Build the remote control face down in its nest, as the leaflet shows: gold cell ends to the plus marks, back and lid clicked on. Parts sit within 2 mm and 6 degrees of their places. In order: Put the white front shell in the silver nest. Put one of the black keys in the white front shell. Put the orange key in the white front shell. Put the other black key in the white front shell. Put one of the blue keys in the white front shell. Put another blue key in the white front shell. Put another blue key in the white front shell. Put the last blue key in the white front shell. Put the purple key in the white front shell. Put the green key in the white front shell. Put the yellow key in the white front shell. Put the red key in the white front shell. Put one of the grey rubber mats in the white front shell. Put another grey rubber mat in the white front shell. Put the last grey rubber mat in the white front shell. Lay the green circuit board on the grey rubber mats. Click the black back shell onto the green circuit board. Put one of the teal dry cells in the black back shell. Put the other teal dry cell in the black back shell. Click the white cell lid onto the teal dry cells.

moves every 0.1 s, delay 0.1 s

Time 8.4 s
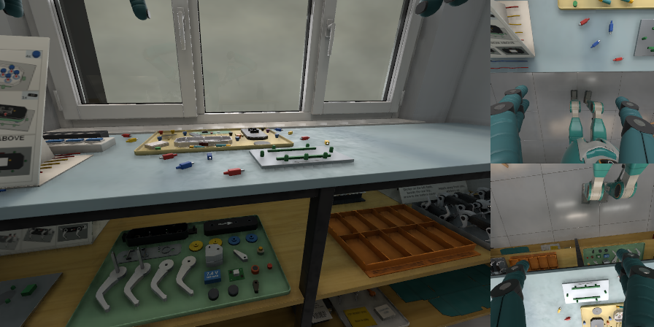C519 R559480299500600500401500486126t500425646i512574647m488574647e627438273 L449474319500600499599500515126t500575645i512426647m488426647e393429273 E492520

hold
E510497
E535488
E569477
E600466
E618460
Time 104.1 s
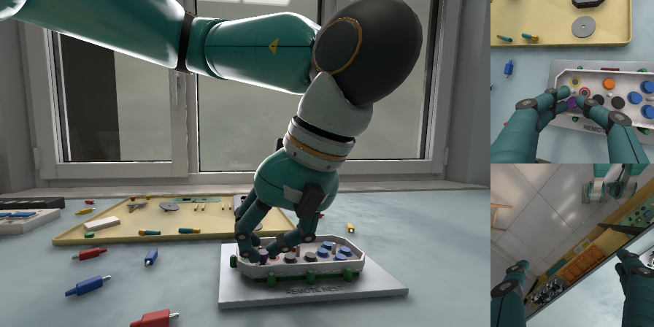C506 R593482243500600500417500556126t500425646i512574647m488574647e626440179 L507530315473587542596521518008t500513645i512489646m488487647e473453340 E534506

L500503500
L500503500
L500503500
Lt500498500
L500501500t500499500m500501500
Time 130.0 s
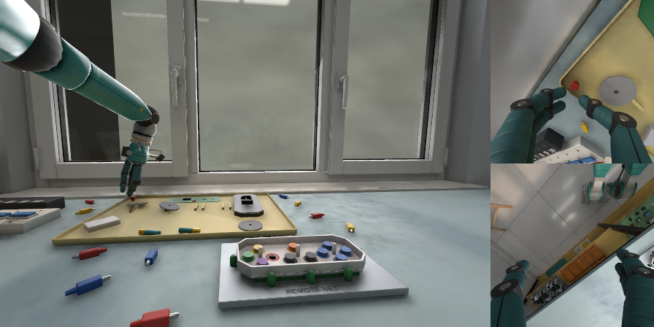C506 R593482243500600500417500556126t500425646i512574647m488574647e626440179 L408530399473596495568515428018t500518645i512483646m488483647e412455330 E534506

L501498501501495499500
L500495501501489497500
L500493501501482494500
L500492501503477493500
L500492502504473492500
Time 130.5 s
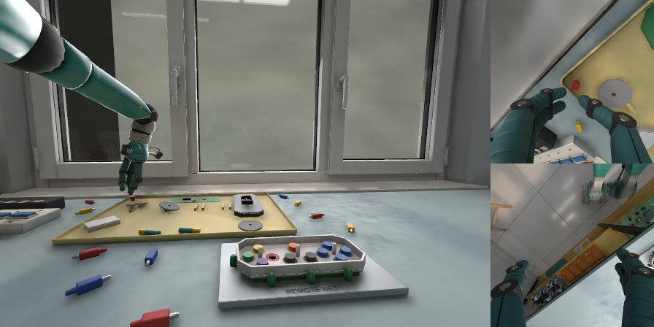C506 R593482243500600500417500556126t500425646i512574647m488574647e626440179 L408529399479597493579513440018t500518645i512483646m488483647e413455331 E534506

L499492501505471492500
L500492501506470492500
L500493501507470493500
L500495500506469495500
L501497500505468496500
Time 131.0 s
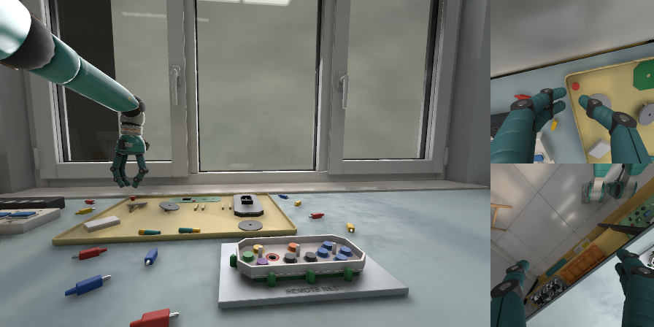C506 R593482243500600500417500556126t500425646i512574647m488574647e626440179 L409525400496600496599504489018t500518645i512483646m488483647e410454328 E534506

L501498501504467498500
L500499501502465499500
L501500500500465500500
L501500500500465500500
L501500500501465500500
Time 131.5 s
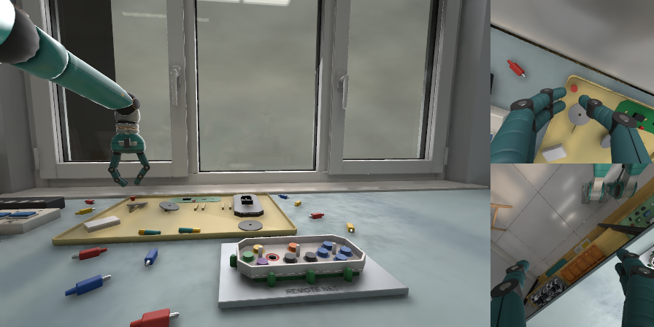C506 R593482244500600500417500556126t500425646i512574647m488574647e626440179 L409524400500600500587500550018t500518645i512483646m488483647e407453326 E534506

L500499500501465500500
L500499501500465499500e503498501
L500500501500465499500
L501500501500465500500
L500500500500464500500
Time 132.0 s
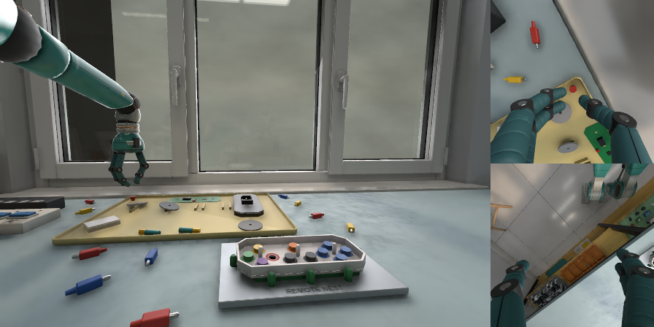C506 R593482244500600500417500556126t500425646i512574647m488574647e626440179 L410523400500600500533500594018t500518645i512483646m488483647e408452327 E534506

L500500500501465500500
L500500500501465500500
L501501501503466499500
L502502501505468499500
L502503501507469499500
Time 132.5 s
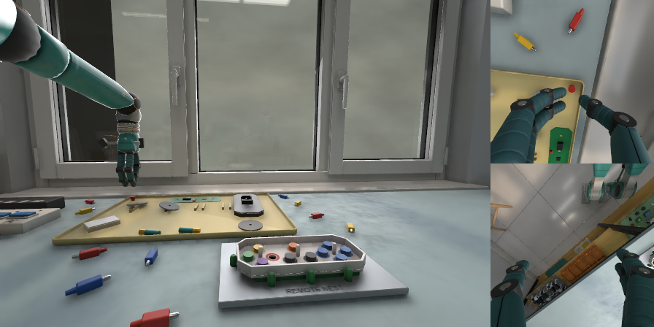C506 R593482244500600500417500556126t500425646i512574647m488574647e626440179 L410524401500600502475498597018t500518645i512483646m488483647e407452326 E534506

L502505501508469500500
L502506500508469501500
L502506500508470501500
L501505500507473502500
L501505500505476502500
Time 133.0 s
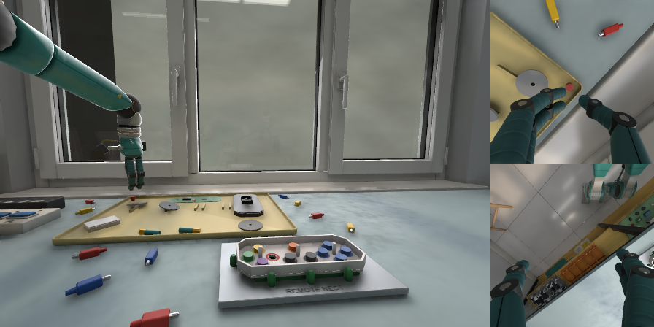C506 R593482244500600500417500556126t500425646i512574647m488574647e626440179 L411526401493599514427486567018t500518645i512483646m488483647e402451322 E534506

L502508500504483501500
L501510500502491501500
L500508500
L500503500500499500500
hold
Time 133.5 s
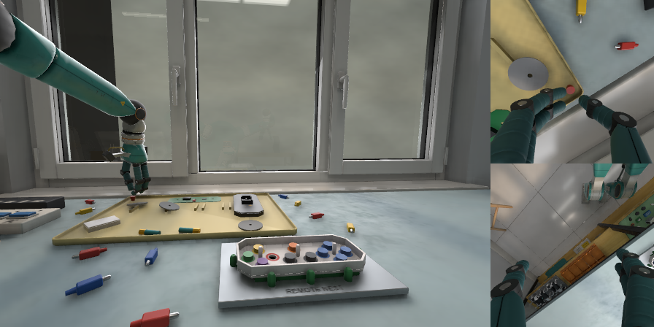C506 R593482244500600500417500556126t500425646i512574647m488574647e626440179 L411530401486598517413480545018t500518645i512483646m488483647e402451322 E534506

hold
L499506501
L499511501
L499512501
L499508500
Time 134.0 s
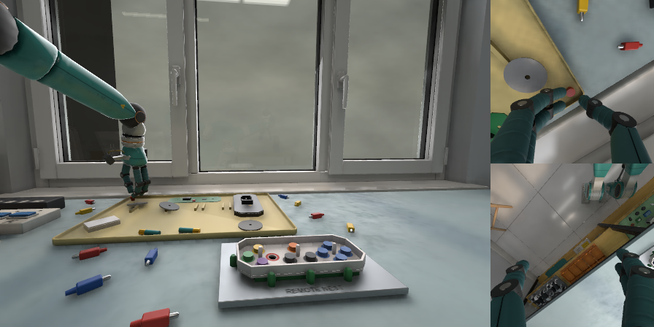C506 R593482244500600500417500556126t500425646i512574647m488574647e626440179 L410533402486598517413480544018t500518645i512483646m488483647e403452323 E534506

L500504500
hold
Lt500496500i500504500m500505499
L500501500
Lt500495500i500504500m500505500
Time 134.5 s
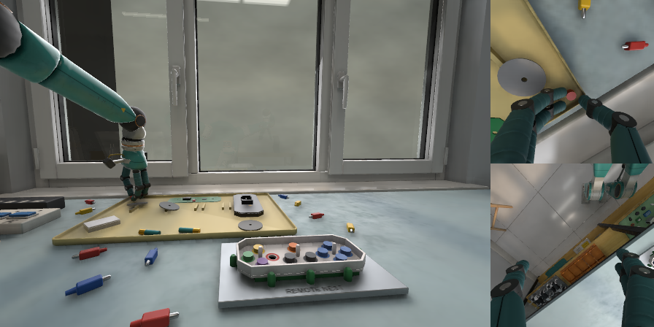C506 R593482244500600500417500556126t500425646i512574647m488574647e626440179 L410534402486598517413480544016t500518646i512485646m488485647e403452323 E534506

Lt500497499i500501500m500502500
Lt500495498i500503499m500503499
Lt500495498i500503499m500503499
hold
hold
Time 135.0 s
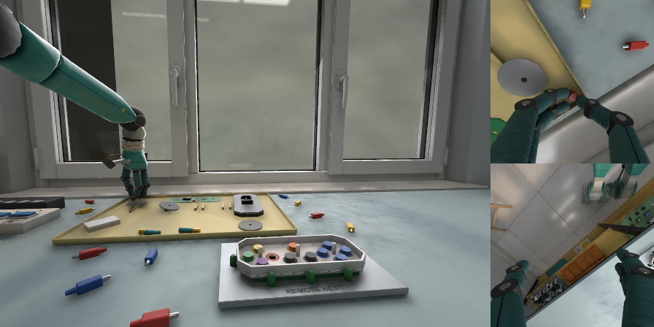C506 R593482244500600500417500556126t500425646i512574647m488574647e626440179 L410535402486598517413480544007t500513644i512488646m488489646e403452323 E534506

L500497500
L500493500
L500490500t500498500
L500490500i500501500m500501500
L500494500t500502502i500498501m500498501
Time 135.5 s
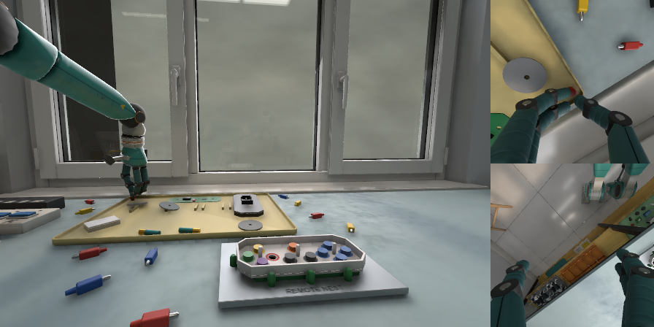C506 R593482243500600500417500556126t500425646i512574647m488574647e626440179 L410531402487598517413480544004t500511644i512490646m488490646e402451322 E534506

Lt500502501i500498501
hold
hold
L508500499m500499500
L518500497
L524500496
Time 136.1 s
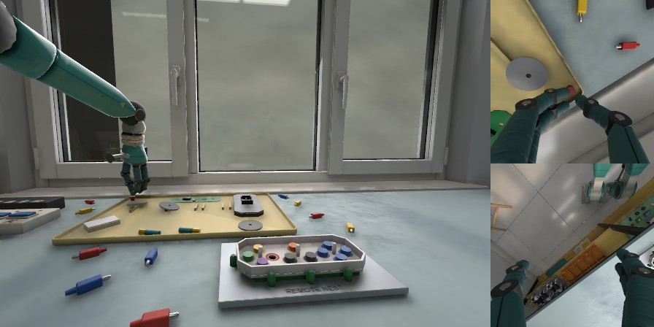C506 R593482244500600500417500556126t500425646i512574647m488574647e626440179 L411531401486598517412480544008t500513645i512488646m488489647e402451322 E534506

L525500496
L525500496
L525500496
L523501497500500499500
L520501497
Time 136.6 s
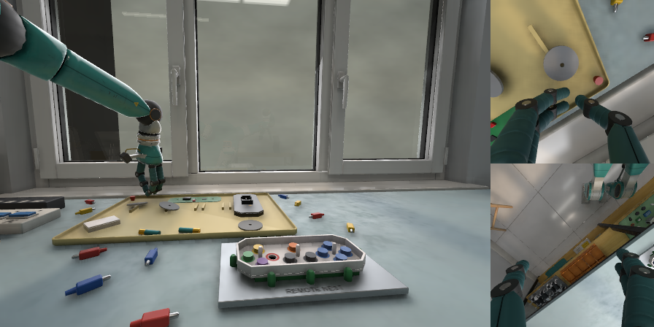C506 R593482244500600500417500556126t500425646i512574647m488574647e626440179 L424531399486598517413480544008t500513645i512488646m488488646e404451324 E534506

L513503497
L506505499
L502506500
L500506500
L500506500
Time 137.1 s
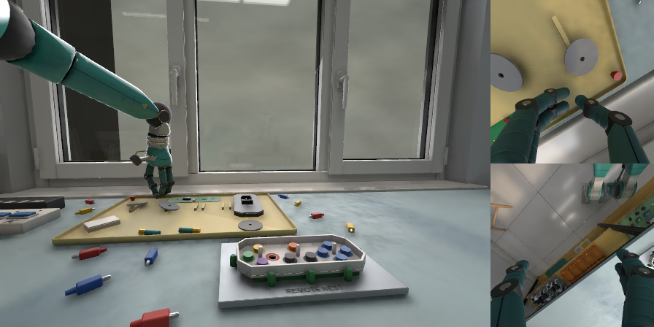C506 R593482244500600500417500556126t500425646i512574647m488574647e626440179 L431532399487598517412481544008t500513645i512488646m488488646e406452326 E534506

L500506500t500505500i500495500m500495500
hold
hold
hold
hold
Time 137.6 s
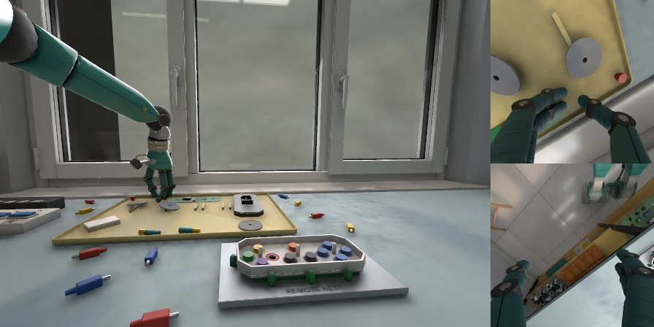C506 R593482243500600500417500556126t500425646i512574647m488574647e626440179 L431534399487598517412481544017t500518645i512483646m488483646e406453326 E534506

hold
L500494500
L500488500
L500490500
L500496500
hold
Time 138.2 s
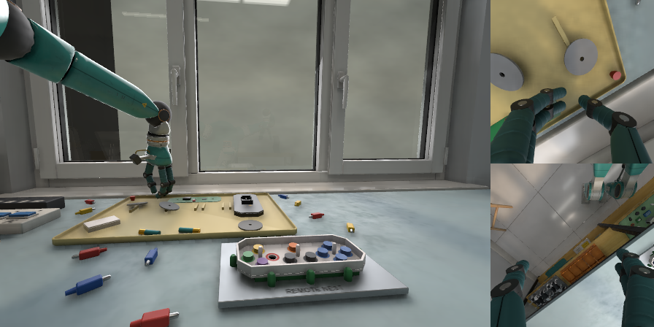C506 R593482243500600500417500556126t500425646i512574647m488574647e626440179 L431531399487598517412481544018t500518645i512483646m488483647e406452325 E534506

hold
L499499500499506500500
L497498500498512499500
L495497501497519499500
L493496501497524500500
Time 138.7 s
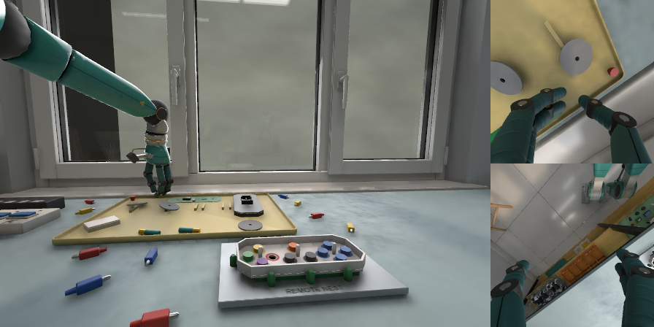C506 R593482244500600500417500556126t500425646i512574647m488574647e626440179 L430530399490598516418482555018t500518645i512483646m488483647e405452325 E534506

L492496501497528500500
L492496501497530500500
L492495502496531501500
L492495501496532502500
L493497501496532502500
